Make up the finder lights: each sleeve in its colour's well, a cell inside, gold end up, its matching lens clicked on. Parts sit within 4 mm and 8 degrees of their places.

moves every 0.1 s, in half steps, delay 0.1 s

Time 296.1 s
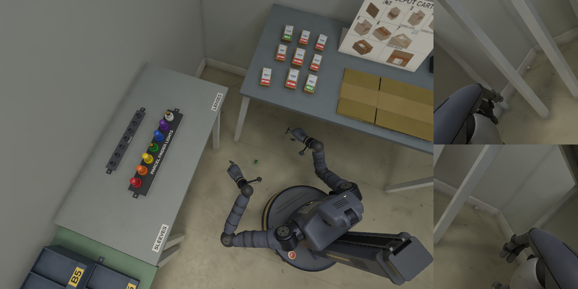C570 R625852392478593530446463575037t515521624i523573625m507573625r491540566l479539559e686883334 L527854334485593534543536417071t515512623i515395624m506457575r490459566l479461560e516851229

L509556535502480475500e512524528
L517572542503474469500e520532535
L523586547503470467500e525536543
L534598551503466467500e532540548
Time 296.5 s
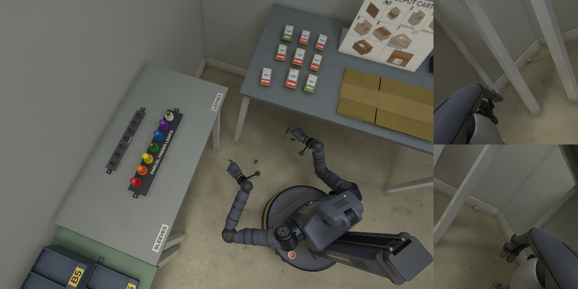C570 R625852392478593530446462575037t515521624i523573625m507573625r491540566l479539559e686883335 L530868342499594534563527427071t515512623i515395624m506457575r490459566l479461560e519857236

L544608552505464469500e536542551
L555612552508464471500e542542552
L564614549508462472500e547542556
L573608543510464474500e551538557
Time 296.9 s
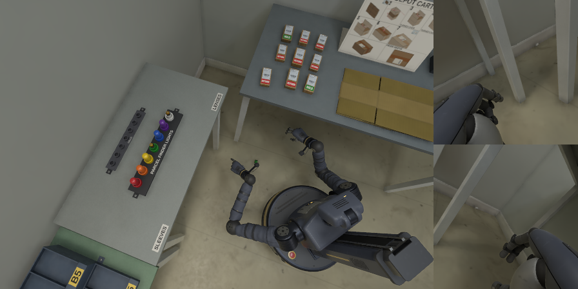C570 R625852392478593530446463575037t515521624i523573625m507573625r491540566l479539559e686883335 L542895355512591541586511451071t515512623i515395624m506457575r490459566l479461560e528867248

L581602538513466478500e555536552
L584592534514470484500e559532552
L583580530516474487500e558528548
L583568524519478489500e555522542
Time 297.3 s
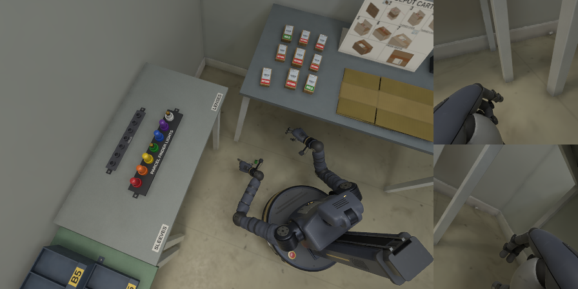C570 R625852392478593530446463575037t515521624i523573625m507573625r491540566l479539559e686883335 L558913362513585551595503470071t515512623i515395624m506457575r490459566l479461560e540874260

L578554518519482491500e552518537
L569540516519486493500e547514531
L560532511517488493500e540512526
L550522509515492494500e531508519
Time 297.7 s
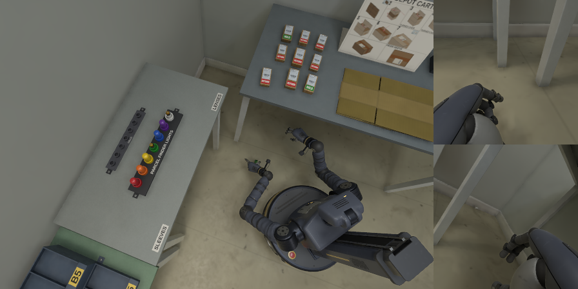C570 R625852392478593530446463575037t515521624i523573625m507573625r491540566l479539559e686883334 L574924367511576564598501482071t515512623i515395624m506457575r490459566l479461560e550877267

L535514507512496496500e522506513
L521506503508498499500e513502508
L508502501
hold
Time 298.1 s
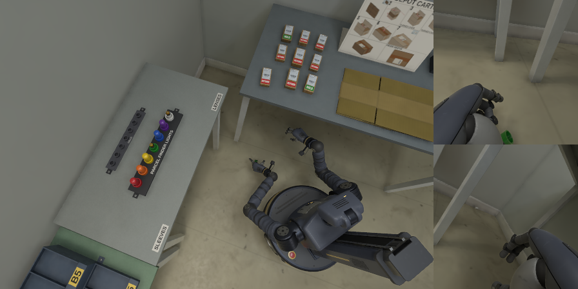C570 R625852392478593530446463575037t515521624i523573625m507573625r491540566l479539559e686883334 L580926369510571570599500486071t515512623i515395624m506457575r490459566l479461560e554878269

L500500500
hold
Lt500498501i500502501
L500502500t500490501i500511501
L500506500t500489501i500512501
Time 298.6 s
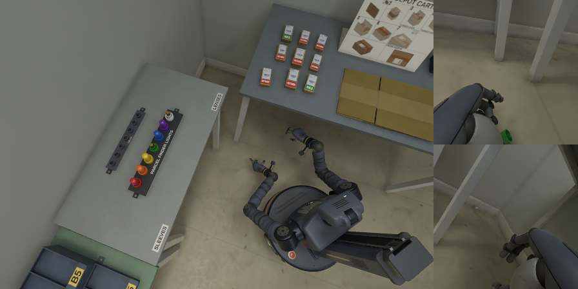C570 R625853392478593530446463575037t515521624i523573625m507573625r491540566l479539559e686883334 L580926369510571570599500486066t515510624i515400625m506457575r490459566l479461560e554878269

L500510500500498500500t500487501i500513500
L502514498i500512500
L502516498500498500500i500512500
L500516498500498500500t500497498i500512500
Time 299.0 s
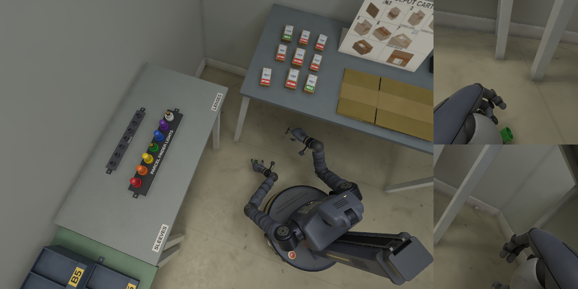C570 R625853392478593530446463575037t515521624i523573625m507573625r491540566l479539559e686883334 L581930369509571570599500487043t515496625i515419625m506457575r490459566l479461560e556879269

L500516500500498500500t500492499i500505500
L502516500500498500500t500490500i500505500
L502516498t500489500i500504500
L500514498t500499500i500503500m500500499
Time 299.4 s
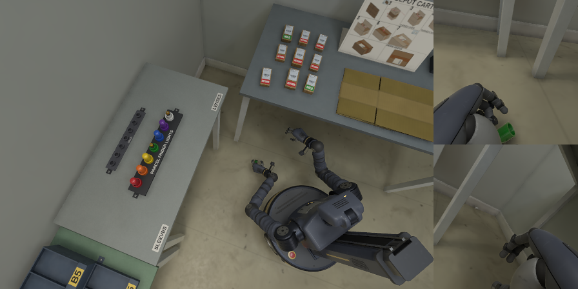C570 R625853392478593530446463575037t515521624i523573625m507573625r491540566l479539559e686883334 L581933368508571570599500488031t515486625i515425625m506457575r490459566l479461560e558880269

L500514500t500496499i500508499m500500498r500500499l500500499
L500512500t500496500i499501500m500499500r500500501l501500500
L500510500
L500510500t500498500i500499500r500500501
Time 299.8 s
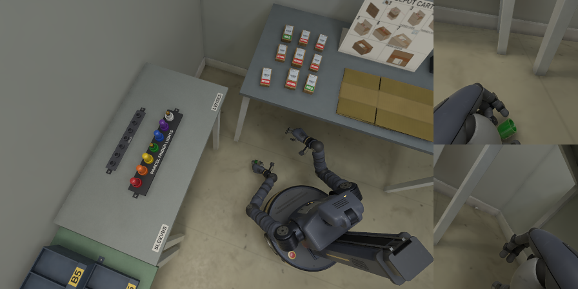C570 R625853392478593530446463575037t515521624i523573625m507573625r491540566l479539559e686883334 L581935368508571570599500488025t515482624i515427625m506456574r490460566l479461560e559880269

L500508500t500498500i500499500
L500508500t500499500
L500506500
L500506500
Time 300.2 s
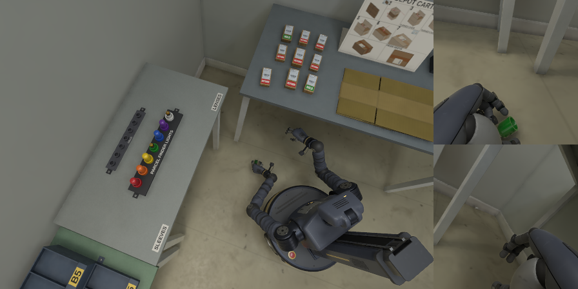C570 R625853392478593530446463575037t515521624i523573625m507573625r491540566l479539559e686883334 L581937368508571570599500488024t515480624i515426625m506456574r490459566l479461560e559881269

L500504500
hold
hold
Lt500495500i500505500
hold
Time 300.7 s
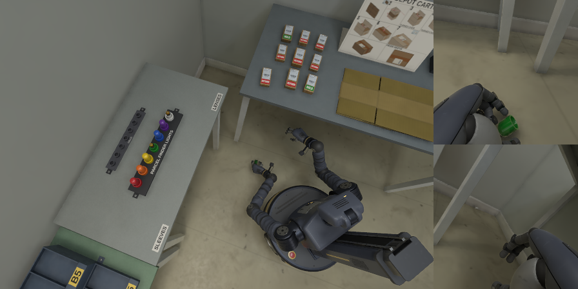C570 R625853392478593530446463575037t515521624i523573625m507573625r491540566l479539559e686883334 L581938368508571570599500488021t515478624i515428625m506456574r490459566l479461560e560881269

L500498500i500505500
Lt500496500i500505500
Lt500496500i500505500
Lt500496500i500505500
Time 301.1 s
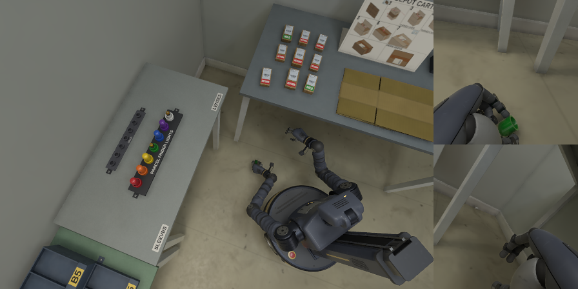C570 R625853392478593530446463575037t515521624i523573625m507573625r491540566l479539559e686883334 L581938368508571570599500488013t515473624i515434626m506456574r490459566l479461560e560881269

Lt500496500i500505500
Lt500499500i500502500
Lt500496499i500505499m500500499r500500499l500500499
Lt500491498i501509497m500500497r500500497l500500497
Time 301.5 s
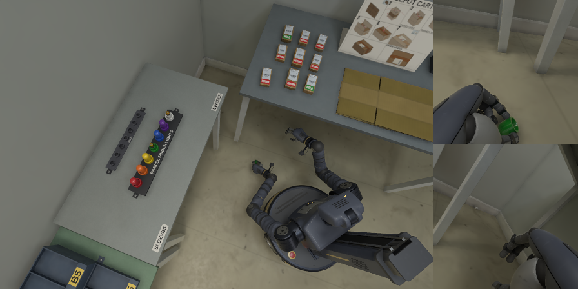C570 R625853392478593530446463575037t515521624i523573625m507573625r491540566l479539559e686883334 L581937368508571570599500488012t515473625i515435626m506456574r490459566l479461560e560881269

Lt501488497i502512496
Lm500500497r500500497l501500497
L500502500t501487497m500500497r500500497l501500497
Li501511497m500500497
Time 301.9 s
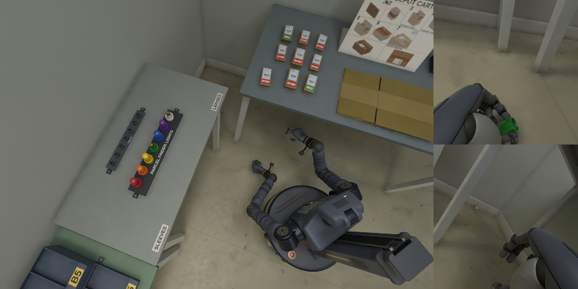C570 R625853392478593530446463575037t515521624i523573625m507573625r491540566l479539559e686883334 L581938368508571570599500488011t515472624i516437625m506456570r491460562l480461556e560881269

L500504500m500500497r499500497l500500498e499498506
L500506500m500500497r499500497l500500498
L500508498
L500508498m500500497r500499498l500499498
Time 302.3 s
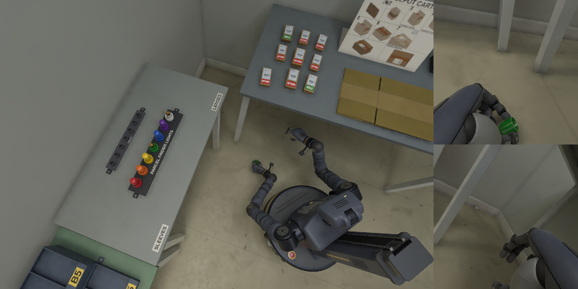C570 R625852392478593530446462575037t515521624i523573625m507573625r491540566l479539559e686883334 L581938369508570571599500488010t516472625i515436625m506456567r490460559l479461553e559881269

L500508498
Lt499488497m500500497r500499498
L502508498
Lm500499498r500499499l500499499
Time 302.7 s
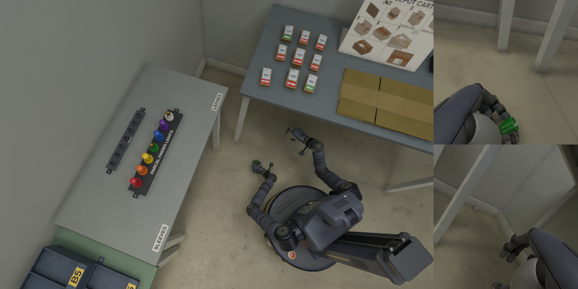C570 R625852392478593530446462575037t515521624i523573625m507573625r491540566l479539559e686883334 L581938369508570571599500488010t517472625i515436625m506456563r490459557l479460552e560881269

hold
hold
L500502500492500501500t499478492i503521492m500500502r500499500l500500501
L500496502484500502500t501465485i506533484r500499501
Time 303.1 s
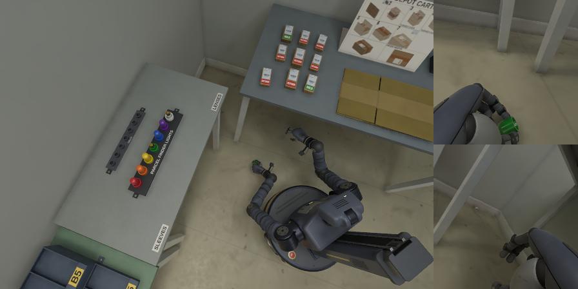C570 R625852392478593530446462575037t515521624i523573625m507573625r491540566l479539559e686883334 L581938369508572569599500488010t516471624i515436625m506455563r490458556l478459551e560880270

L501496504478500503500t503460480i508538479m500500501r500499500
L501496504472500504500i508539479l500499499
L501496504468500505500m500500499
L501496506467500507500t504462481
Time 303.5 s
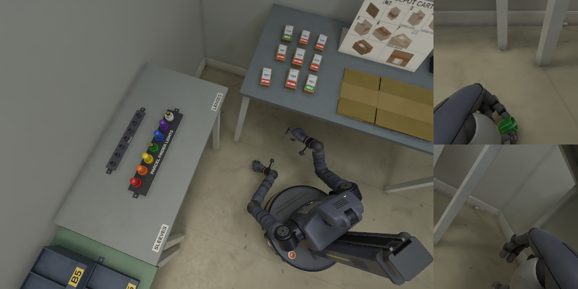C570 R625853392478593530446463575037t515521624i523573625m507573625r491540566l479539559e686883334 L581938369506584554599501488009t515469624i515436625m506455564r490457557l478458551e561878274

L501498506467500507500
L501498506468500505500
L501500504470500505500e520476537
L501500504473500506500e519470544
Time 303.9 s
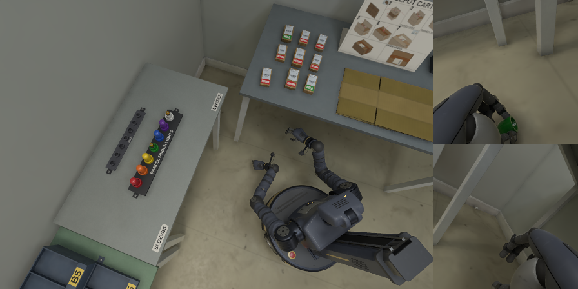C570 R625852392478593530446463575037t515521624i523573625m507573625r491540566l479539559e686883334 L581938369503594533599501488009t514469624i515436625m506455563r490457557l478458551e566874282

L501502504475500506500e519468542
L501502504480500503500e517472534
L500500502488500502500
L500500500
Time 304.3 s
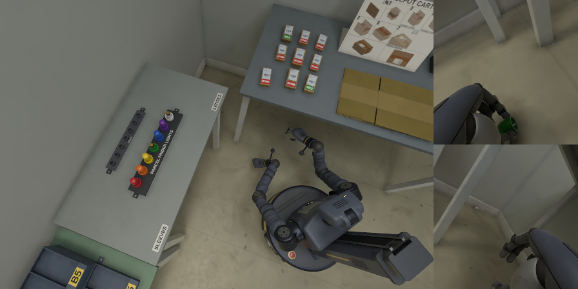C570 R625852392478593530446462575037t515521624i523573625m507573625r491540566l479539559e686883334 L581938369500598518599502487009t514469624i515436625m506455563r490457557l478458551e569868289

hold
hold
Lt502479493i503522492
Lt500499500i500501500
Lt500501500i500498500
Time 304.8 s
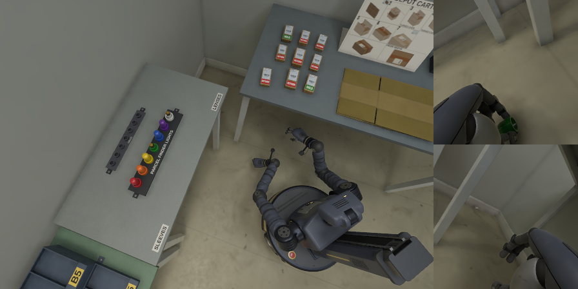C570 R625853392478593530446463575037t515521624i523573625m507573625r491540566l479539559e686883334 L581939369500598518599502487010t514471624i515436625m506455563r490457557l478458551e569868289

Lt500502500i500497500
Lt500503500i500497500
Lt500508500i500493500m500500502r500501502l500501501
Lt500510500i500492500m500501506r500502504l501502505
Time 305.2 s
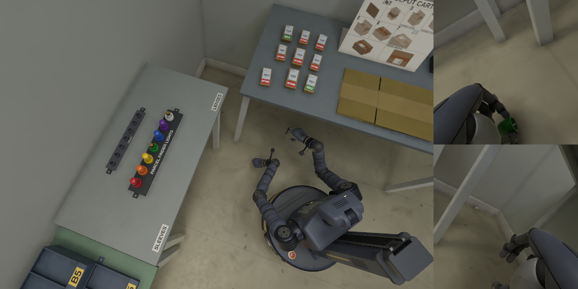C570 R625853392478593530446463575037t515521624i523573625m507573625r491540566l479539559e686883334 L581939369500598518599502487017t514475624i515430626m506455563r490457557l478458551e569868289

Lt501507500i500495500m500500506r500501503l500501503
Lm500500506r500503504l501501505
Lm500500505r500501505l501501504
Lm500501504
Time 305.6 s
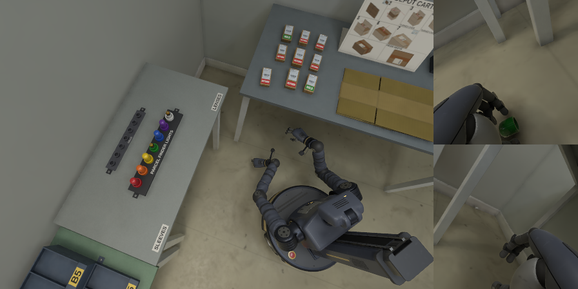C570 R625853392478593530446463575037t515521624i523573625m507573625r491540566l479539559e686883334 L581939369500598518599502487026t515482624i515425626m506456571r490461563l479460557e569868289

Lm500500502r500499503l500500502
Lm500500502l500500501
hold
L500500500504500499500
L500500498510500498500
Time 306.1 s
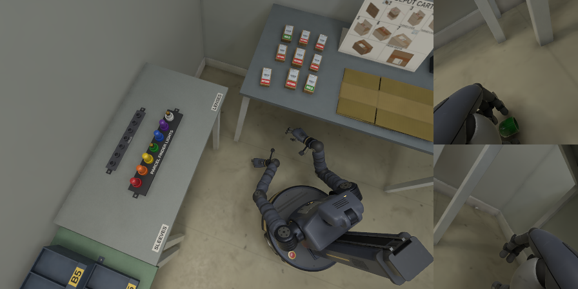C570 R625853392478593530446463575037t515521624i523573625m507573625r491540566l479539559e686883334 L581939369500598519599502487026t515482624i515425626m506456574r491460565l479461559e569869289

L499502496517500495500
L499502496525502494500
L499500496531502493500
L501500494533502493500e465516467
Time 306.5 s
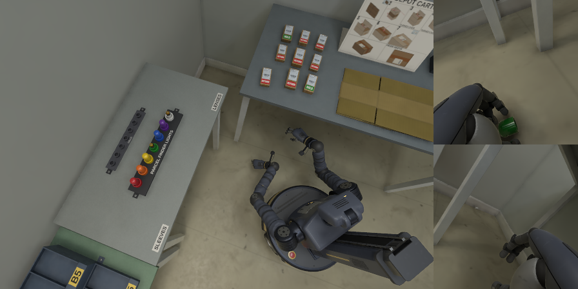C570 R625853392478593530446463575037t515521624i523573625m507573625r491540566l479539559e686883334 L581938369504593536599501487026t515482624i515425626m506456574r491460565l479461559e563872283

L501502494533502493500
L499504496535502493500
L501504494533502493500
L501502494529502493500
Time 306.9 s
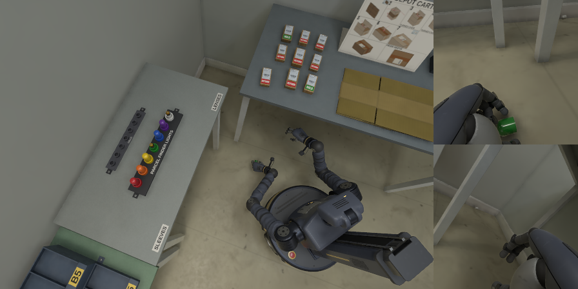C570 R625853392478593530446463575037t515521624i523573625m507573625r491540566l479539559e686883334 L581939369508581558599500485026t515482624i515425626m506456574r491460565l479461559e558876276

L502502498525502494500
L500502498520502497500
L500502498512500498500
hold
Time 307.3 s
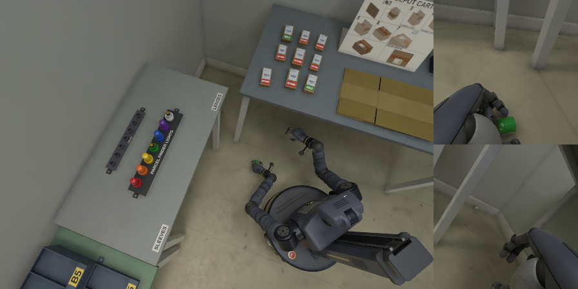C570 R625853392478593530446463575037t515521624i523573625m507573625r491540566l479539559e686883334 L582939369511571569599500484026t515482624i515425626m506456574r491460565l479461559e557878271

hold
hold
L500502498500506500500e496506488
L498504498500512500500e491508481
L495504497
